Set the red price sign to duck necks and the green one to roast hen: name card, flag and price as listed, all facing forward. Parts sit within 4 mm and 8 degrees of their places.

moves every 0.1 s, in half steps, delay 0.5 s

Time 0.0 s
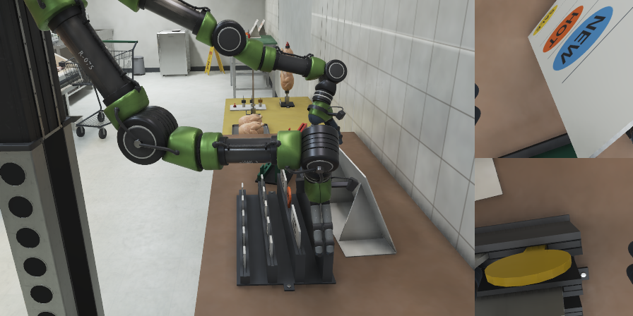C522 R541629454509600500495500400126t500425646i512574647m488574647e450568452 L564620566512599499424508435126t500575645i512426647m488426647e489532575

R498498500 L494496501
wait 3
R498498502
R496496499 L494490499500500498500t500492500i500508500m500508500
R495490495498502498500 L490474498501498496500t500488500i500512500m500512500
R490484490499504496500 L484458499500496492500t500489500i500511500m500511500
R485474483497506493500 L478444500499492484500t500489500i500511500m500511500
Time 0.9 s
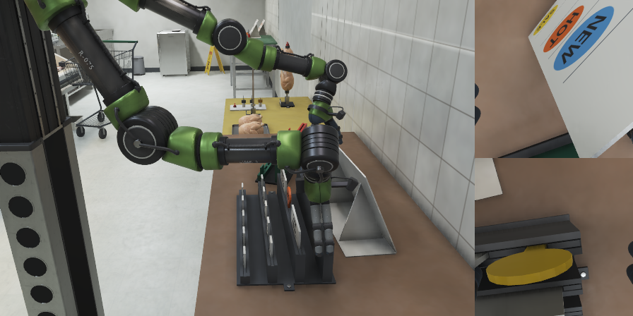C522 R541628454509600500495500400126t500425646i512574647m488574647e450568452 L564619567512599499424508435126t500575645i512426647m488426647e489532575

R480468476498508491500 L476436500499486473500t500489500i500511500m500511500
R476460463496510487500 L476438500500482467500t500489500i500511500m500511500
R472456454497512485500 L478440500499480463500t500489500i500511500m500511500
R468454445495514483500 L478432500496480465500t500489500i500511500m500511500
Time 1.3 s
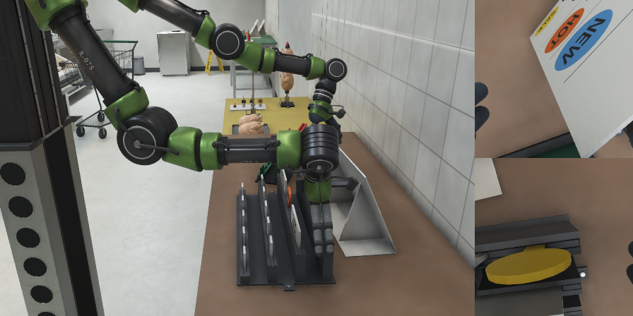C522 R541628453510600499495500400126t500425646i512574647m488574647e448569452 L564617566514599499425510434110t500564646i512437647m488437647e484539574

R462458440495514483500 L476418500493480464500t500500499i500500499m500500499
R459464435495516483500 L460406495488480465500t500496500i500503500m500503500
R458470431495516483500 L444402485486482465500t500495500i500505500m500505500
R458476431495514485500 L434430453491492474500t500495500i500505500m500505500
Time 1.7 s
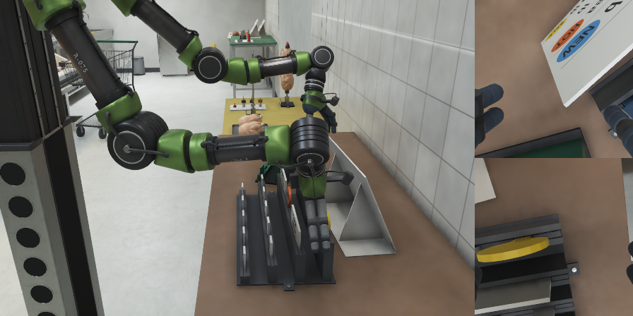C522 R538622448516599497490499401126t500425646i512574647m488574647e442572451 L561607566529596501433521429084t500551646i512450647m488450647e470556574

R456484429495514485500 L434472416501506484500t500500499i500501500m500501500
R457490427495514485500 L440510385509518496500t500494500i500504500m500504500
R457494425495514485500 L445532368516524501500t500498500i500502500m500502500
R457496425495512485500 L446540364520528504500t500496500i500503500m500503500
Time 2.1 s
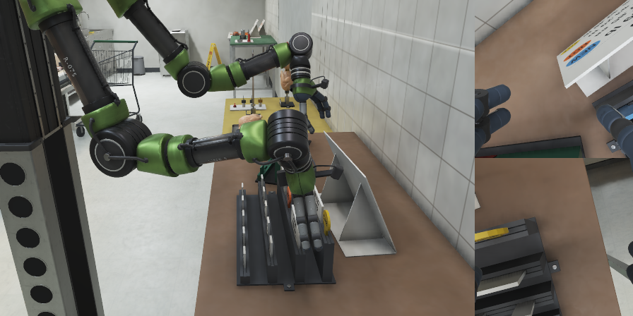C522 R533616438525597493481498402126t500425646i512574647m488574647e434575450 L556594566547588501446529421072t500545646i512456647m488456647e457566574

R457496427495512485500 L446542364521528506500t500501500i500501500m500501500
R456496429494512487500 L444542363521528506500
R454496428494514487500 L444542363521528506500
R456496429494514487500 L444542363523526506500
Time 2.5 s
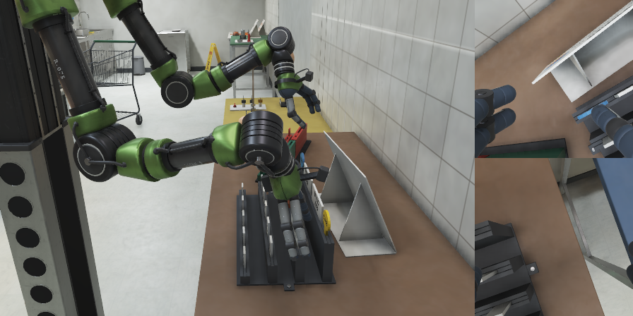C522 R526614426532594489474497404126t500425646i512574647m488574647e426577450 L547592551552585500444534425064t500540645i512460647m488460647e448571568

R456496429497514485500 L444540365523526506500
R456496429495512485500 L446540364525526507500
R457496427495512485500 L444542363526526505500
R456496429494512487500 L444542363526524503500
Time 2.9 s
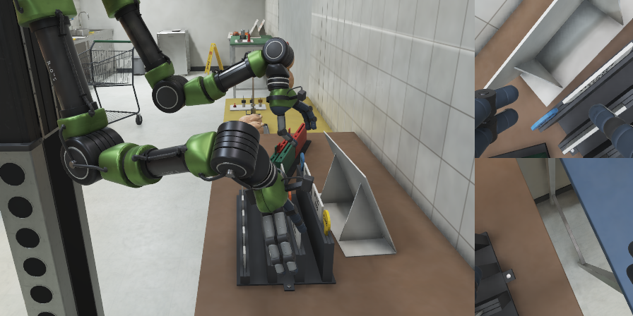C522 R520613414539591484467497406126t500425646i512574647m488574647e420579450 L539599529550587503432541439063t500541645i512460647m488460647e445572560

R458496431496512487500 L444542365524522500500
R463496438496512487500 L444540367523520496500
R465496447496510489500 L445540372520518492500
R471496458496508491500 L452534389514516490500
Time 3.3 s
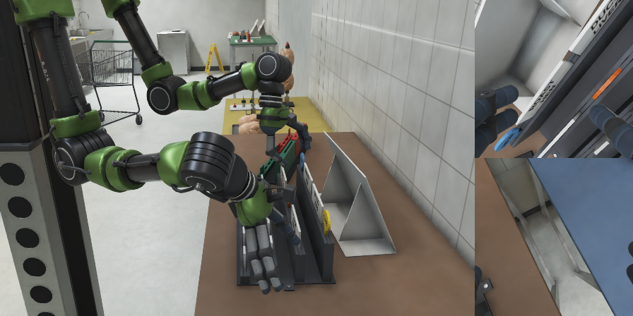C522 R514613402544587479460498408126t500425646i512574647m488574647e415580451 L531605507547588508423545455064t500541645i512460647m488460647e444570550

R478496467497506493500 L461528413510512492500
R485496481 L474516444503508493500
R492498490498504498500
hold
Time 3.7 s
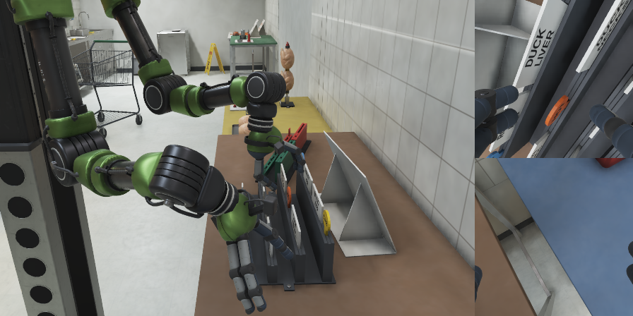C522 R508613392549583475455500411126t500425646i512574647m488574647e412580451 L523612485549586515420551470064t500541645i512460647m488460647e444567538

hold
hold
L498498502
hold
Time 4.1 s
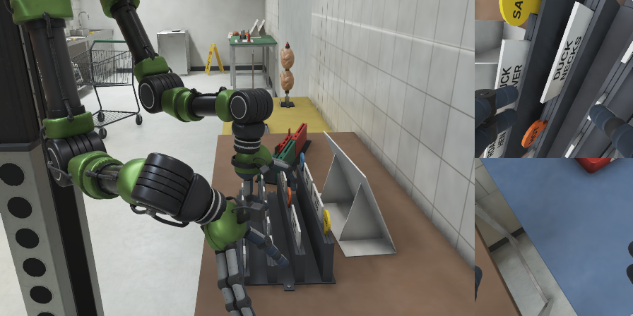C522 R505612387551582473452500412126t500425646i512574647m488574647e412580451 L518616474554583516420556477064t500541645i512460647m488460647e443564532

R497498504
R497496504 L495498503
R497496506
hold
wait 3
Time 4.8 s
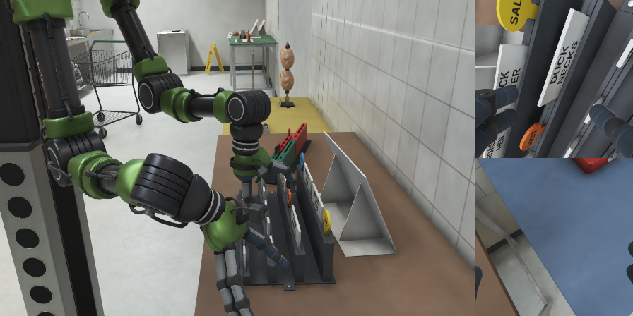C522 R505612387551581472451500413126t500425646i512574647m488574647e411580451 L518616473554583515421556477064t500541645i512460647m488460647e443565532

R498494502 L500494502
R498482502e502486498 L500482502e505482497
R498468502e502470498 L500468502e505466497
R498456502e502456498 L498456502500500500500e503454496
R498460502e502460498 L497460504e503456496
hold
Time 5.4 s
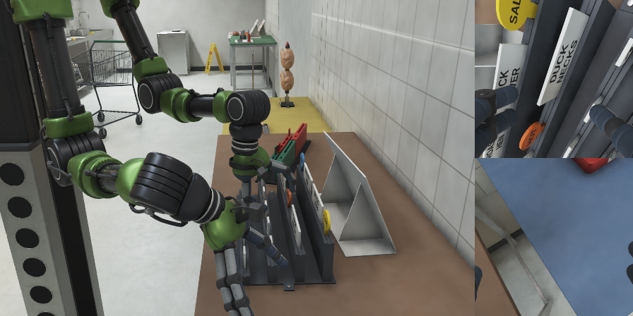C522 R505612387551581472451500413126t500425646i512574647m488574647e411580451 L518616473554583515421556477064t500541645i512460647m488460647e442565532

hold
L498496502
hold
hold
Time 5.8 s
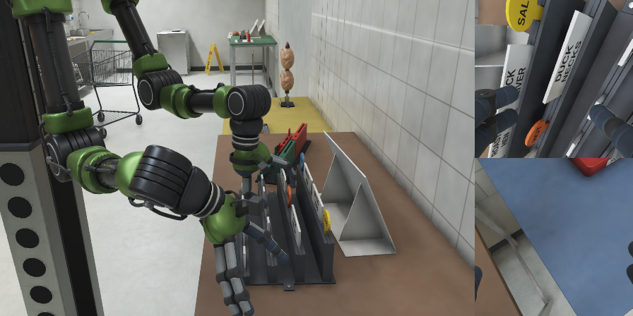C522 R505608387551581472451500413126t500425646i512574647m488574647e411575451 L518611473554583515420556477064t500541645i512460647m488460647e443559532

R497496504
hold
B503504495
B510514481
